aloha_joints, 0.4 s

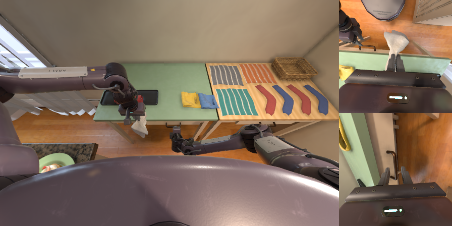R joints 40 24 -115 86 30 -62 -4, 420 -45 734, 69 0 -72, -72 -2 -69, 32. L joints 96 46 -111 118 -74 -4 161, 396 173 963, 0 0 -100, 0 100 0, 3. Torso joints 814. Base. Head 0 60. Camera 122 1 1507, 49 0 -87, 0 -100 0
[1.672, 0.796, -1.929, 2.053, -1.285, -0.073, 2.804, 0.03, 0.700, 0.415, -2.004, 1.493, 0.519, -1.086, -0.078, 0.29, 0.814, 0.000, 0.000, 0.000, 0.001, 1.051]

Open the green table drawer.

[1.674, 0.828, -1.932, 2.065, -1.287, -0.076, 2.790, 0.04, 0.676, 0.353, -1.983, 1.393, 0.504, -1.053, -0.059, 0.29, 0.814, 0.000, 0.000, 0.000, 0.001, 1.049]
